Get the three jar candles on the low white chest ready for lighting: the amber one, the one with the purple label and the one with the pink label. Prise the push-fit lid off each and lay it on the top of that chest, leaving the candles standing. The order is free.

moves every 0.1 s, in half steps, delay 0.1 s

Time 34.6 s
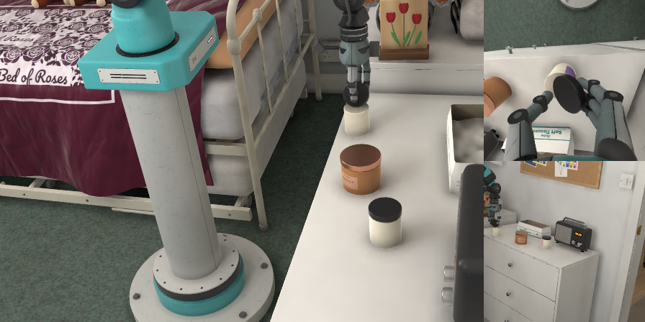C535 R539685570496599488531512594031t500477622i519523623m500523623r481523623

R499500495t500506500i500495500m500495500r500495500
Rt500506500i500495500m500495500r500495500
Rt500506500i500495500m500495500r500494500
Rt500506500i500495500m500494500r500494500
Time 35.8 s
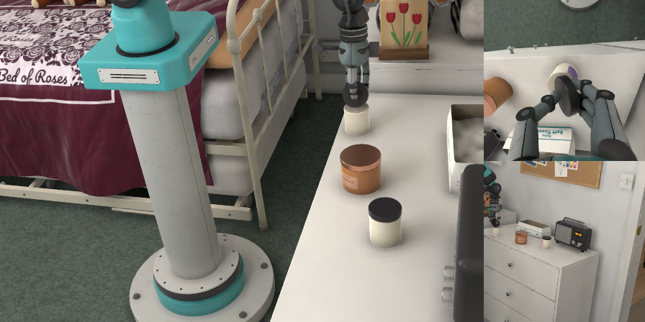C535 R538685569496599488531512594009t500489621i519513623m500513623r481512623

R516478465
R524486449r500495498
R530494434
R537500419
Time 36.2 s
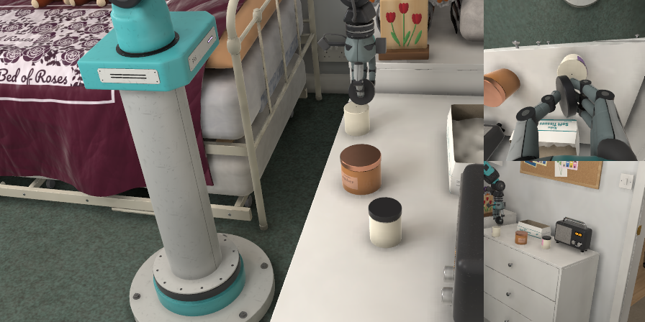C535 R542681562496599488531512594009t500488621i519513622m500512622r481512623

R540506414
R536530424
R529554443
R518568466
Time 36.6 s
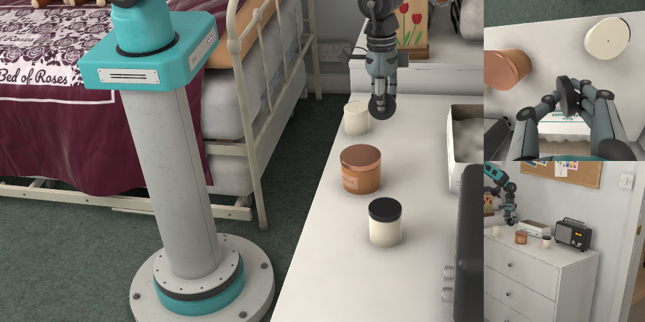C535 R550683545496599489531512594009t500488621i519513622m500512622r481511623

R505566487
R501556498
R500542500
R500526500
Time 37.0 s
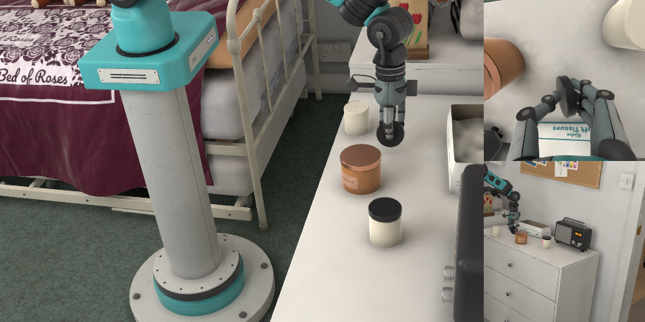C535 R552697541496599489531512594009t500488621i519513622m500512622r481511623

R500514500
hold
R500502500
hold
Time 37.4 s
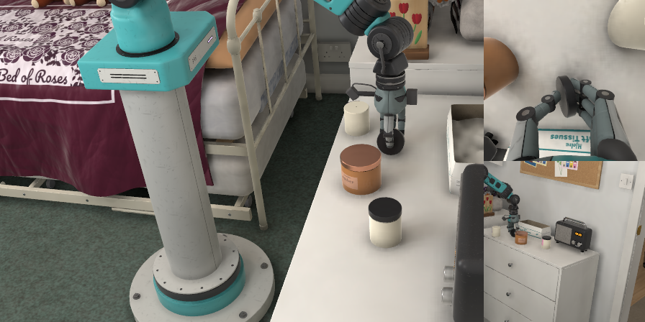C535 R552701541496599488531512594009t500488621i519513622m500512622r481511623

hold
Rt500508497i500496499m500496499r500497499
Rt500503499i500499500m500499500r500499500
R501502503t500499500i500501500m500501500r500501500
R501504503503500499500
R501504503t500499500i500501500m500501500r500501500
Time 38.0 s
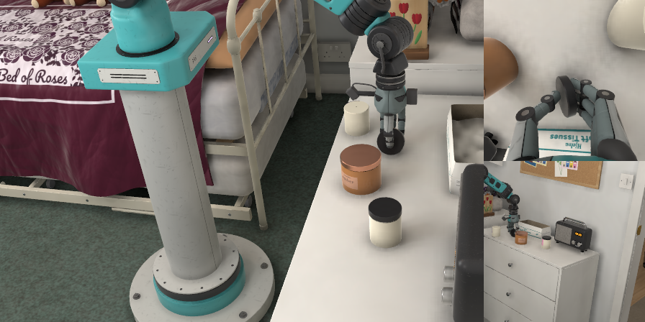C535 R552701541496599489531512594011t500487621i519514623m500513623r481512623

R501504503503500499500t500499500i500501500m500501500r500501500
R502506504503500499500t500497500i500503500m500503500r500503500
R501504503503500499500t500492500i500506500m500507500r500506500
R501504503503500499500t500487500i500510500m500510500r500509500
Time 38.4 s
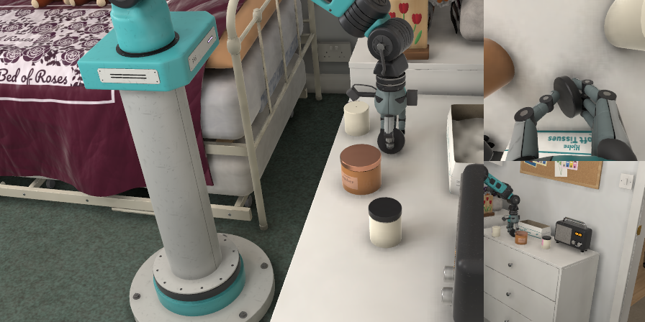C535 R553702541497600491531510594015t500485621i519516623m500515623r481515623

R501502503t500485500i500512500m500511500r500511500
R501502503503500499500t500487500i500513500m500512500r500512500
R502502504t500488500i500513500m500512500r500513500
R502504501503500499500t500488500i500512500m500512500r500513500
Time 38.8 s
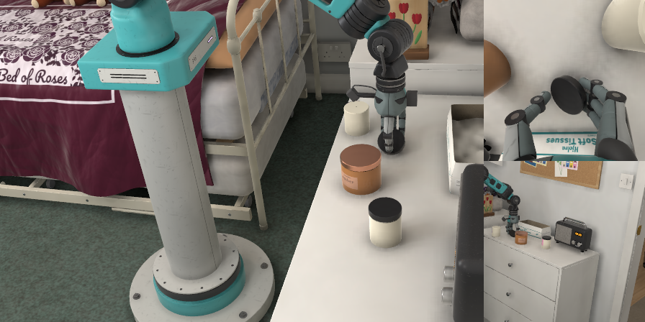C535 R553702542497600493531508595042t500471622i519529623m500528623r481527623

R502504501t500488500i500512500m500512500r500513500
R500504500503500499500t500487500i500512500m500512500r500512500
R500504500504500498500t500487500i500512500m500512500r500512500
R500502500i500508500m500509500
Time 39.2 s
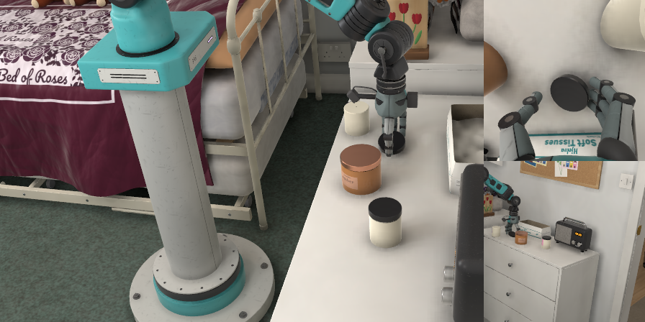C535 R553703542498600495531505595073t500456622i519545623m500544623r481544623

R501502505503500499500i500503500m500505500
R503504507m500501500
R501504505503500499500
R501502505
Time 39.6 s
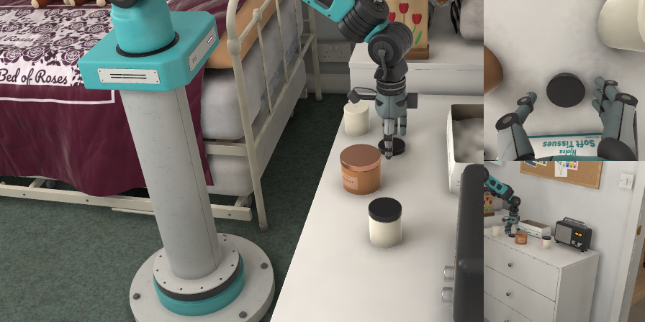C535 R553704544499600497531504595083t500451622i519549623m500549623r481548623

R501500505
R503500507
R503500507
R501500505
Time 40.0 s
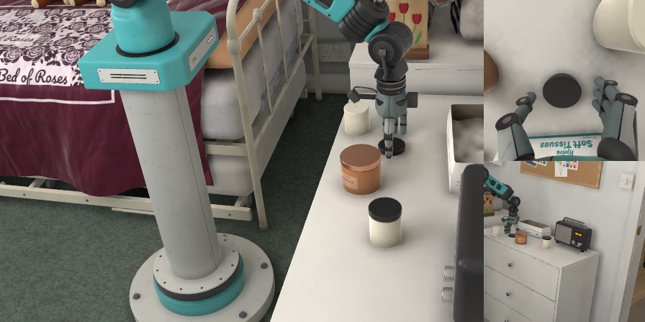C535 R554704545499600497531503595083t500450622i519548623m500548623r481548623

R501500505
hold
hold
hold
R500490500t500497500i500503500m500503500r500503500
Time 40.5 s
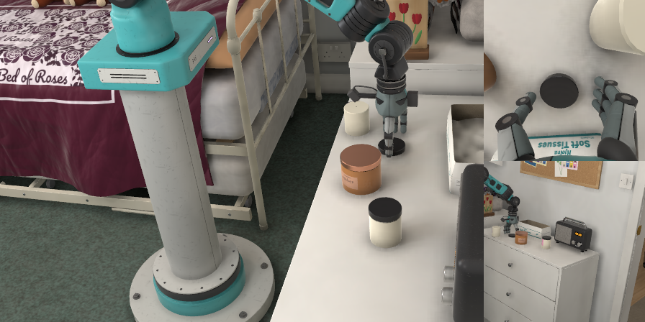C535 R554704546499600497531503595083t500450622i519548623m500548623r481548623

R500476500t500493500i500506500m500506500r500507500
R500460500t500490500i500509500m500510500r500510500
R500448500
R496432495i500504500
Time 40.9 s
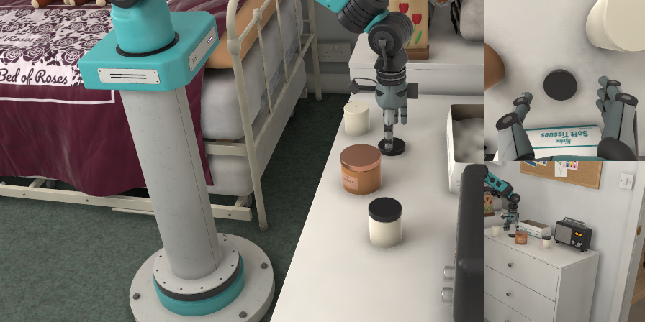C535 R554696546499600497531503595101t500442622i519557623m500558623r481558623

R489422487497500501500m500501500
R474430466
R460446446496500502500
R451470431
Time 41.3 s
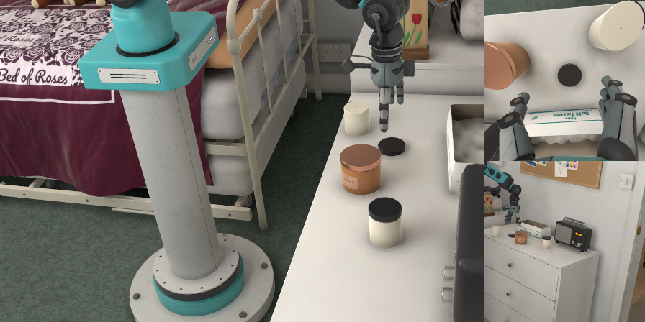C535 R550683540499600495531505595104t500440622i519558623m500559623r481559623

R448490427497500501500
R446502426496500502500
R451504434496500502500
R459504443497500501500
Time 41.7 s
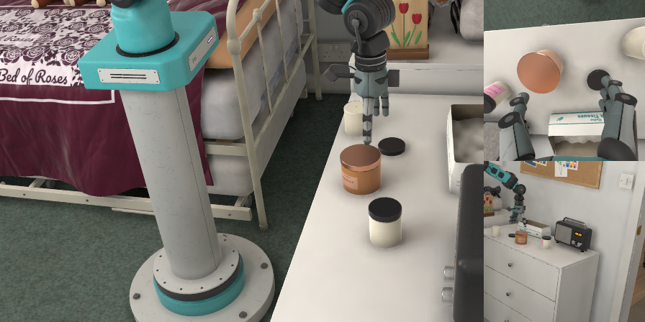C535 R539680525497600493531508595104t500440622i519558623m500559623r481559623

R467502454
R479502469497500501500
R486502480
R493500491
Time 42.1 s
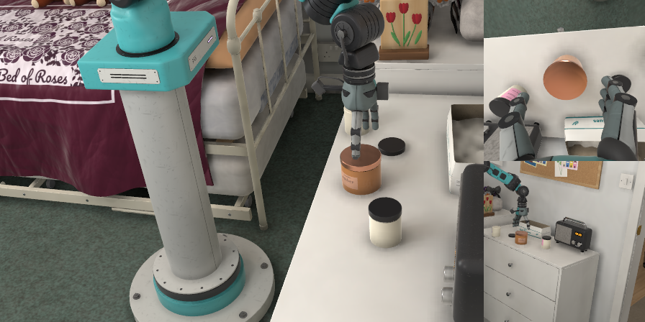C535 R533681516497600491531509595104t500440622i519558623m500559623r481559623

R498500496
hold
R500500500
R500500500
R501512503
R500524504
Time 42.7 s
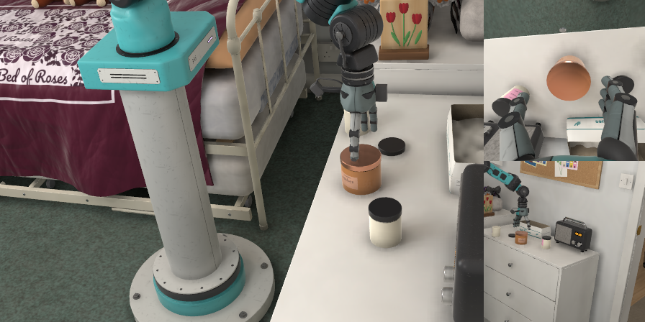C535 R532681515497600491531509595104t500440622i519558623m500559623r481559623

R499532506
R500534504t500502500i500499500m500498500r500498500
R501530503t500506500i500495500m500495500r500495500
R500524500t500509500i500492500m500492500r500492500
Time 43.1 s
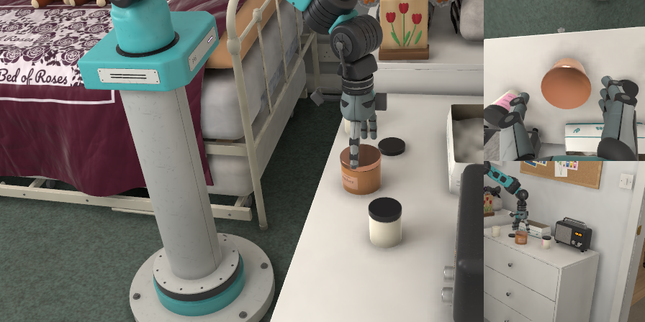C535 R532687516497600491531509595103t500440622i519558623m500558623r481558623

R500516500t500511500i500490500m500490500r500490500
R500510500t500509500i500489500m500490500r500490500
R500504500t500507500i500489500m500489500r500489500
Rt500505500i500490500m500490500r500489500
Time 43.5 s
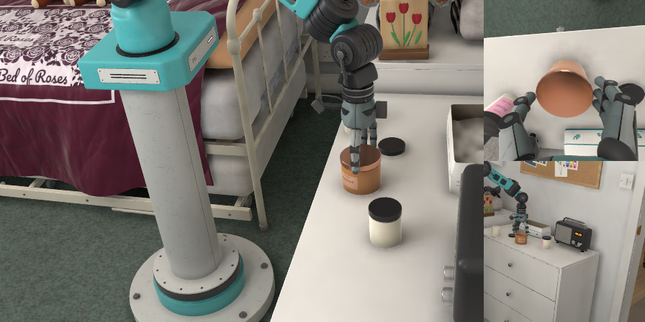C535 R532691516497600491531509595082t500451622i519547623m500548623r481548623

Rt500500501i500499500m500498500r500499500
Rt500515502i500495501m500492501r500495501
Rt500531499i500488500m500485500r500488500
Rt500534497i500485500m500482500r500485500
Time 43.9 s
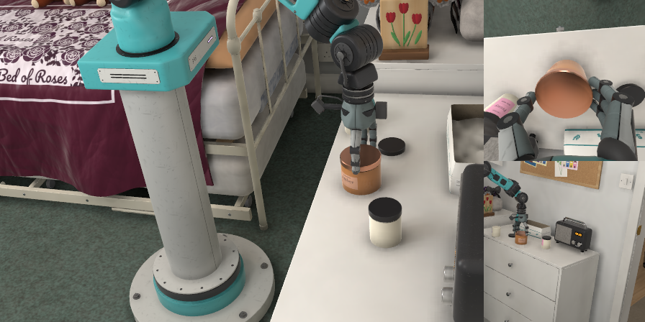C535 R532691516497600491531509595076t500453623i519540624m500545623r481542624

Rt500534495i500480497m500475498r500479498
Rt500536492i500479497r500478497
Ri500480497
Rr500480498
hold
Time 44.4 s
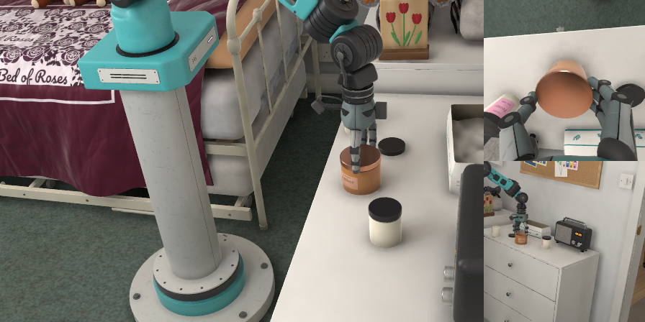C535 R532691516497600491531509595075t500454622i519538623m500543623r481540623

Rt500535494i500483498m500478498r500482498
R500500500t500534495i500484498r500483498
Rt500533496m500479499
Rt500531496i500485499m500480499r500484499
R500500500
R500500500497500501500t500530497i500486499r500485499
R500502500495500501500
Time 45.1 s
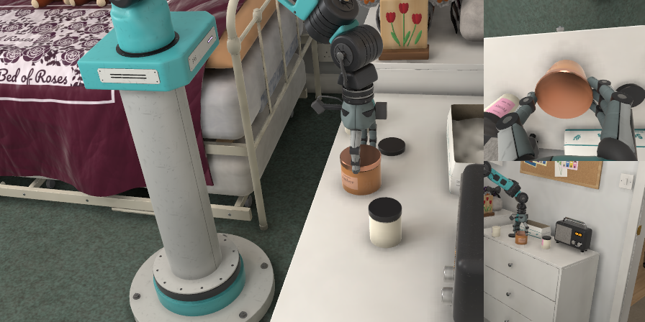C535 R532691516497600491531509595075t500454622i519538623m500543623r481540623

Rm500481499
R500504500496500502500
hold
hold
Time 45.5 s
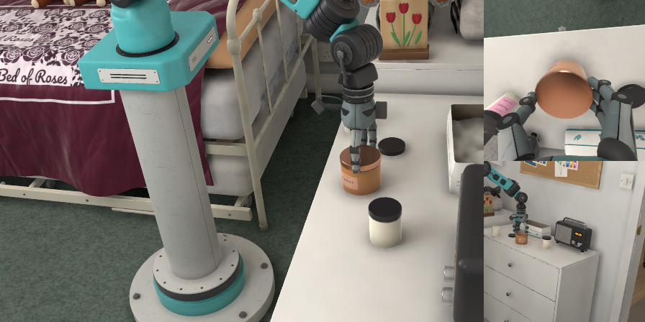C535 R532691516496599489531512594075t500454622i519538623m500543623r481540623

hold
R498506499496500502500
R498506499495500501500
R500506500495500501500
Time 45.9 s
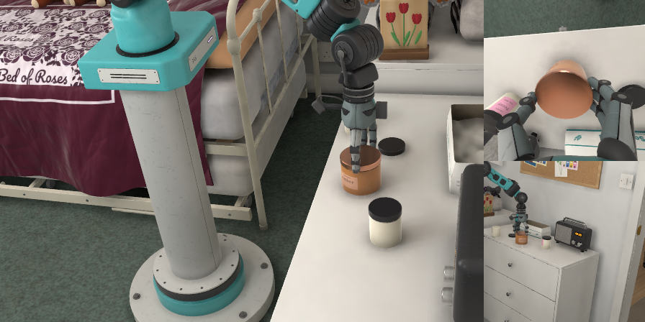C535 R532691516496599488531513594075t500454622i519538623m500544623r481540623

R499506497495500501500
hold
R498506499
hold
R498506499496502502500
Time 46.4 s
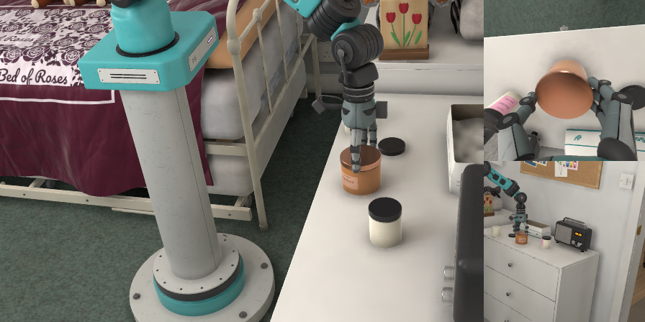C535 R532691516496599486531514594075t500454622i519539623m500544623r481540623

hold
hold
R499506497495500501500
R499508497
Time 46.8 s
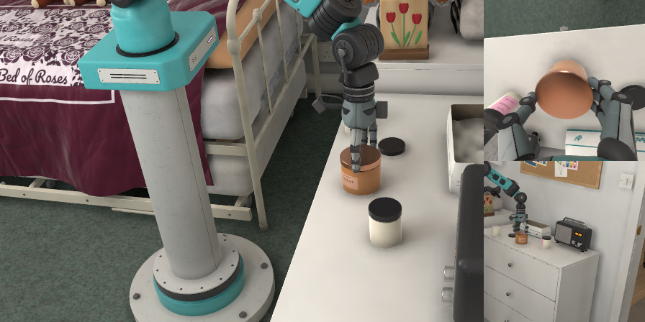C535 R532691516495599486531515594075t500454622i519539623m500544623r481540623

R498508499493500503500
R498506499493500503500
Rt500528497i500487499m500482499r500487499
R498506499
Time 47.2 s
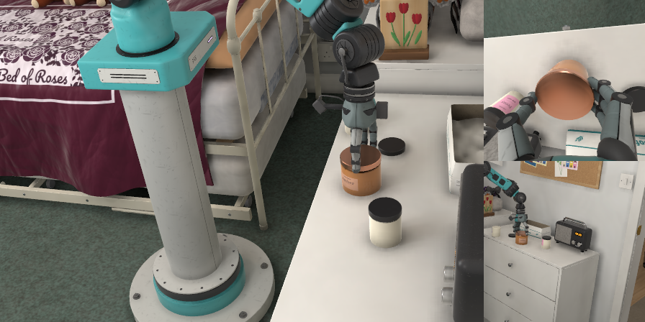C535 R532692515494598483531518593074t500454622i519538623m500543623r481539623

Rt500527498i500488499m500483500r500488500
Rt500526498
Rt500519500i500491500m500488500r500491500
R498504499500500500500t500507500i500497500m500496500r500497500
R498504499503500499500t500499500i500500501m500500501r500501500
R498502499503500499500i500501500m500501500
R498500499503500499500
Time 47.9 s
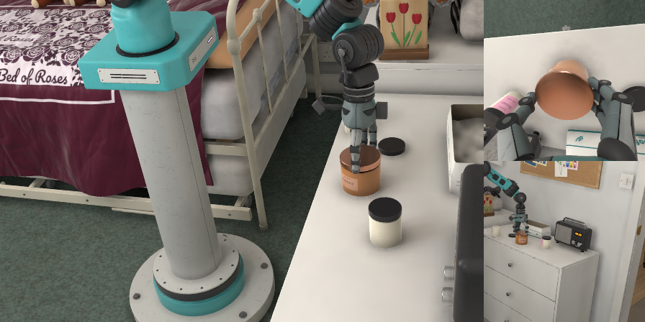C535 R532692515495599484531516594077t500452621i519539623m500544623r481540623

R500498500505500499500t500500501i500501500m500501500r500501500
R500496500507500497500t500498500i500503500m500503500r500503500
R500494500508500498500t500495500i500509500m500506500r500508500
R500494500509500496500t500493500i500511500m500508500r500511500
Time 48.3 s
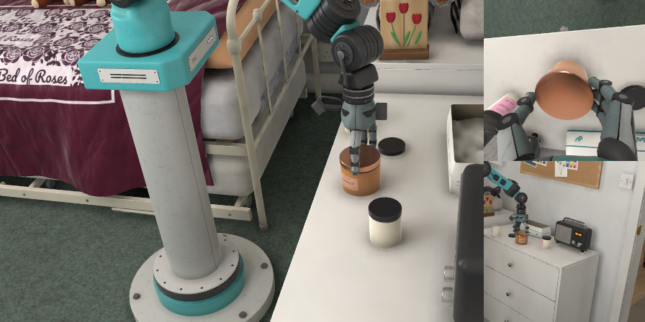C535 R532692515496599488531513594080t500451622i519541623m500546623r481542623

R499494497512500496500t500496500m500506500r500508500
R499492497512500496500m500502500
R500494500511500497500t500501500
R500496500508500498500
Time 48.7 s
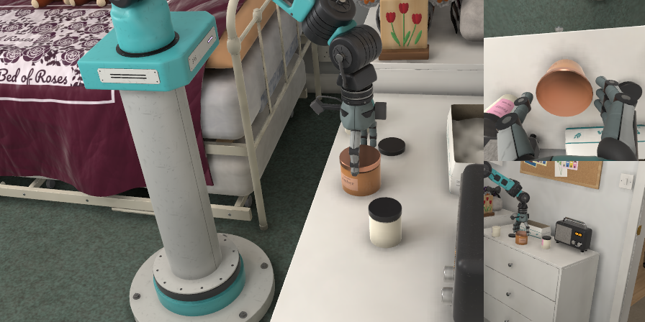C535 R532690515499600496531504595092t500446622i519551624m500553623r481552623

hold
R500500500
hold
Rt500504500i500497500m500496500r500496500
Rt500507500i500494500m500493500r500493500
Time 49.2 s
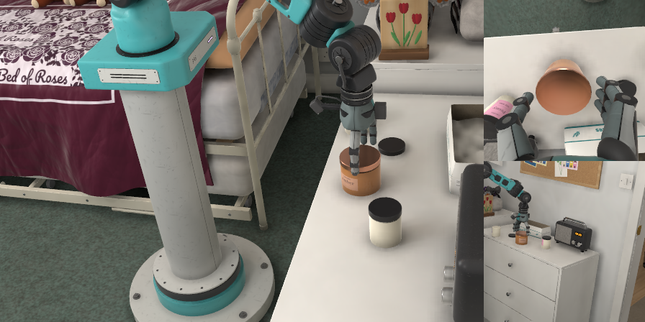C535 R532689515500600500531500595091t500447622i519551623m500552623r481552623

Rt500510500i500491500m500490500r500490500
Rt500510500i500489500m500489500r500489500
Rt500502501i500501500m500500501r500500501
Rt500503501i500501500m500498500r500500501
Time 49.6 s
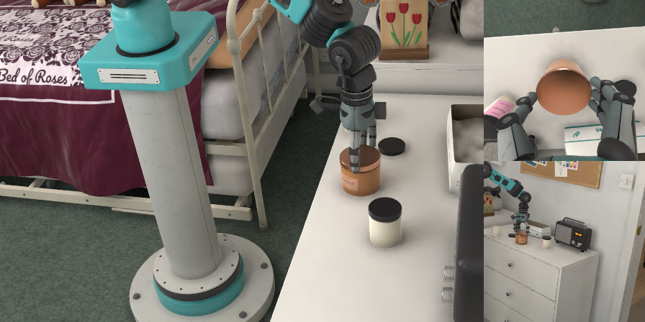C535 R532689515500600500532500595077t500453622i519541623m500545623r481542623

Rt500510501i500498500m500494500r500496500
Rt500515501i500494501m500491501r500493500
Rm500492501
Rt500518499i500492500m500487500r500490500
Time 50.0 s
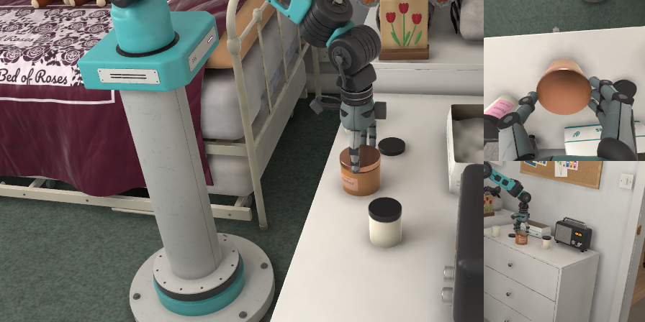C535 R532689515500600500532501595075t500454622i519540624m500544623r481541624

hold
Ri500493499
Rt500518499i500494499
Rr500492500
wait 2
R500496500
R500490500
R500486500
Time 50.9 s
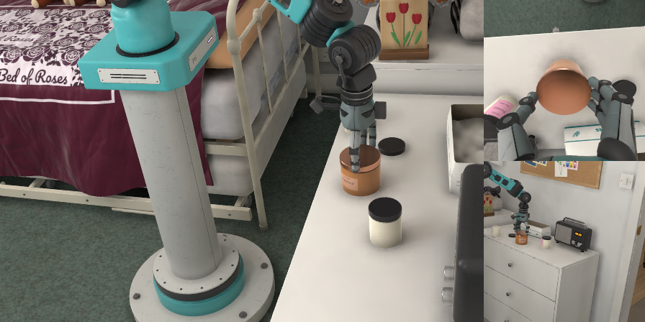C535 R532689515500600500531500595075t500454622i519539623m500544623r481540624

R500482500
R500482500
R500486500
R500492500
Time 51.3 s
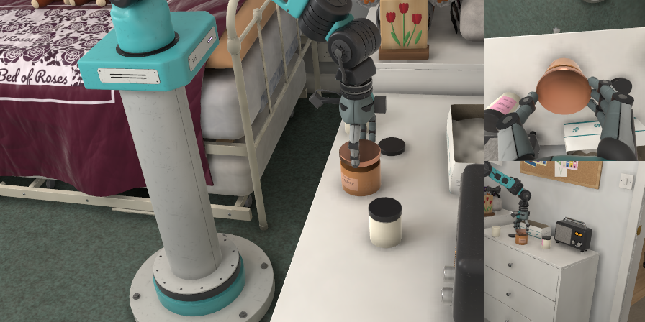C535 R532686515500600500531500595075t500454622i519539623m500544623r481540624

hold
hold
hold
R495500490
R488500477
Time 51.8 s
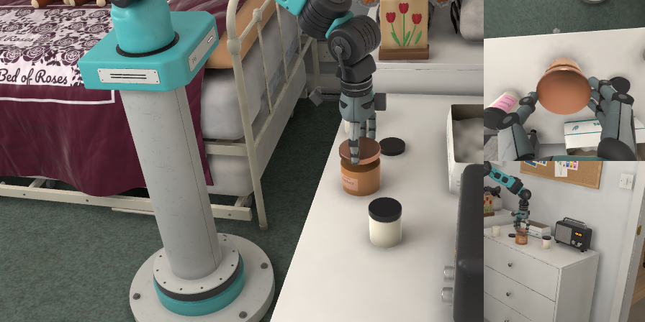C535 R532685515500600500531500595075t500454622i519539623m500544623r481540624

R481500465
R476498455
R469496442
R467498431
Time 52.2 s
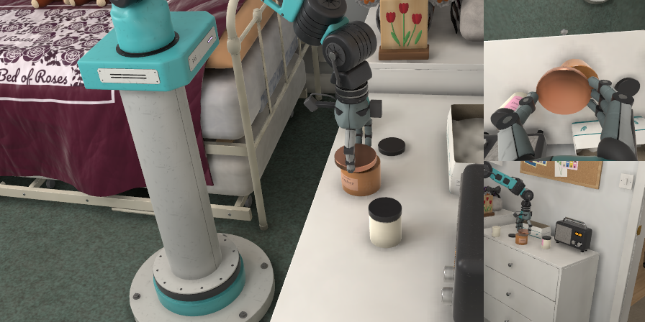C535 R528685508500600500532500595075t500454622i519539623m500544623r481540624

R464506425
R464514425
R470538440
R480560460
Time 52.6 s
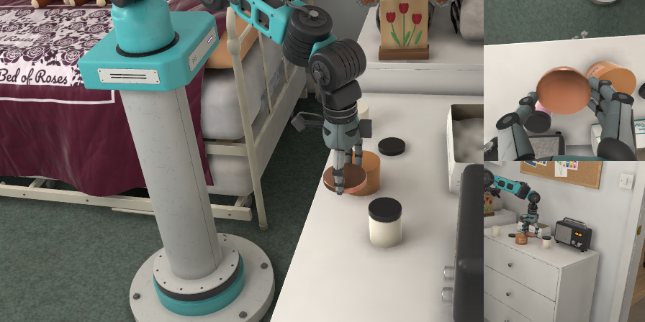C535 R520686491500600500531500595075t500454622i519539623m500544623r481540624

R489568479
R495560492
R500548500
R499536502
